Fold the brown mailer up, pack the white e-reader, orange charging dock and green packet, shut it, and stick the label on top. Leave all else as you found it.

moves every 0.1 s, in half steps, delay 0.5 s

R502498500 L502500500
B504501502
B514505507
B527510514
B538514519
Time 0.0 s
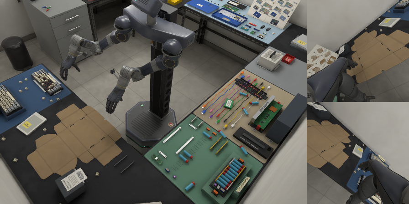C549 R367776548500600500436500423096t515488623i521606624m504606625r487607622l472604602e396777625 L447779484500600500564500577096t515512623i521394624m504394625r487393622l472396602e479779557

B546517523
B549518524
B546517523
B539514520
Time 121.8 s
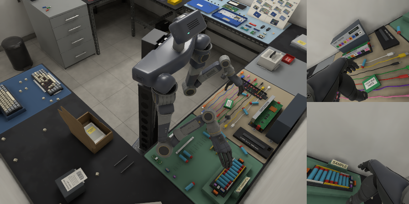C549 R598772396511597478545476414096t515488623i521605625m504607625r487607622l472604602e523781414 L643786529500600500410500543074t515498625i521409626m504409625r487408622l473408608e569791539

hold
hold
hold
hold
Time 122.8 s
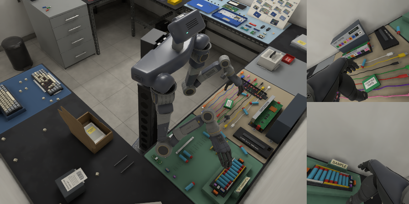C549 R598772395511597478545476414096t515488623i521605625m504607625r487607622l472604602e524781414 L643786529500600500410500543074t515498625i521409626m504409625r487408622l473408608e569791539

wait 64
R480502470502514500500t500507501i500495501m500495500r500495500l500497502
R460506441504530500500i500495501
R453508430504536500500m500494500r500496500l500497502
R453508430504534500500m500496500r500497500l500497501e487498493
R455508432504534500500e489494491
R455508432504536500500t500501500i500506498m500499500r500498500e491494491
R455512432504536498500t500500501e493496491
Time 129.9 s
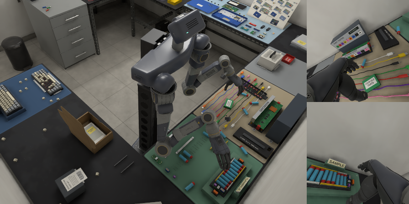C549 R592773387508597479532478408090t515494624i521597627m504602625r487602622l472601604e522781414 L643786529500600500410500543074t515498625i521409626m504409625r487408622l473408608e569791539

R455514432504534498500
R455516432504534498500i501505498
R457520434504534498500t500501500
R457524434502534498500
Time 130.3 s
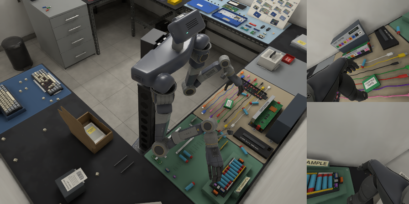C549 R582776372503598481507481402087t515495624i520596627m504599625r487600622l473596607e520781413 L643786529500600500410500543074t515498625i521409626m504409625r487408622l473408608e569791539

R457526434502536498500i500504498e495492488 L500504502
R457528436502536498500e497490484 L504524504
R457532438502534498500e499490486 L508546507
R458536441502534496500 L509556509
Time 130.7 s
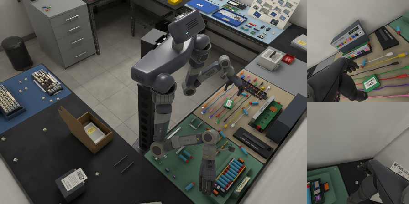C549 R572780357500599485481485403088t515495625i521597627m504599625r487599622l473596607e518780412 L643786529500600500410500543074t515498625i521409626m504409625r487408622l473408608e569791540

R460536441502534496500 L509556509
R464536445502532496500 L507552509
R468532453502528496500 L507546509
R478522470500518498500 L506532506
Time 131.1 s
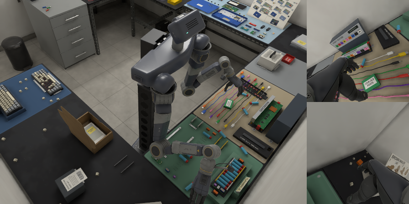C549 R563788342497599488455488411087t515496625i521597627m504599625r487599622l473596607e518778409 L645793529500600500410500543074t515498625i521409626m504409625r487408622l473408608e565790537

R489510487500510500500 L502516504
hold
R498498502
hold
